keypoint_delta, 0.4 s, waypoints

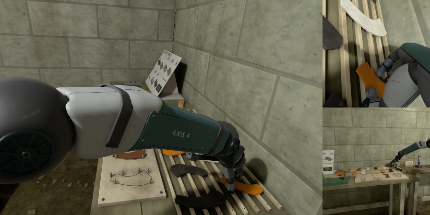R 239 417 439, 23 96 -14, 55 -1 83, 14, tips 17 26 107, 17 66 108, 6 44 68. Base. Camera 425, 2 38 92, 100 -5 0

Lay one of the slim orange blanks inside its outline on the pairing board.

R500493500502498490510498506t499494500i499508500m500500501 B500500500
